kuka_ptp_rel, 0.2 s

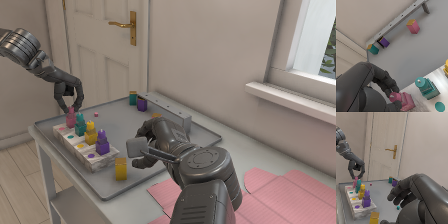R joints 57 78 -54 114 148 -38 -40, 430 -184 159, -9 71 -70, 66 57 50, 36, tips 15 21 124, 21 72 125, 4 72 125, -12 73 122, -28 75 109. L joints 97 57 -88 131 53 -83 79, 457 195 97, -1 1 -100, -100 -5 0, 11, tips 16 -34 124, 23 -60 125, 6 -59 125, -9 -40 61, -21 -39 55. Torso joints 184. Base. Camera 149 -551 472, 62 65 -44, 74 -68 5

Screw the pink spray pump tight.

R: PTP_REL {A1 -0.05, A2 -0.10, A3 -0.04, A4 -0.14, A5 -0.01, A6 -0.04, A7 -0.06}
R: GRIP(36.6)
L: PTP_REL {A1 0.23, A2 4.89, A3 -0.29, A4 -3.40, A5 10.09, A6 14.74, A7 -26.11}
L: GRIP(0.0)
L: SET_thumb({thumb_x -0.7, thumb_y 2.4, thumb_z 1.1})
L: SET_index({index_x 0.8, index_y -1.1, index_z 0.6})
L: SET_middle({middle_x -0.5, middle_y -1.4, middle_z 1.6})
L: SET_ring({ring_x 0.1, ring_y 0.1, ring_z -1.7})
L: SET_little({little_x -0.5, little_y 0.7, little_z -1.3})
